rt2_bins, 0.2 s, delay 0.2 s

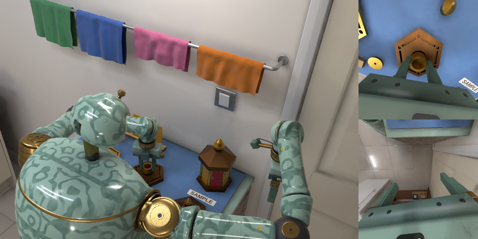R 410 -434 273, 0 -1 -100, 98 20 0, 110. L 439 80 57, 0 0 -100, 37 -93 0, 40. Base. Camera -446 -561 1119, 70 39 -60, 52 -86 4

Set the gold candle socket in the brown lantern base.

0 128 128 128 128 128 128 0 128 128 120 128 128 128 185 128 128 128
